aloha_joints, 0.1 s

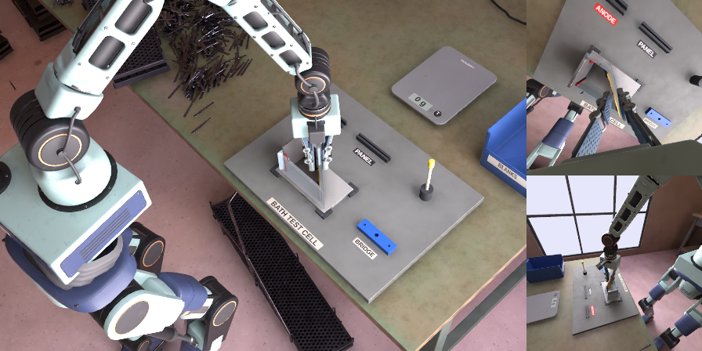R joints 20 44 -15 109 22 29 -91, 430 -247 116, 1 -1 -100, 66 -75 1, 16. Torso joints 375. Camera -216 -786 1290, 38 43 -82, 64 -76 -9
[0.346, 0.776, -0.258, 1.895, 0.377, 0.507, -1.591, 0.12, 0.375]

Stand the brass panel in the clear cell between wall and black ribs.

[0.345, 0.776, -0.259, 1.896, 0.377, 0.506, -1.590, 0.17, 0.375]
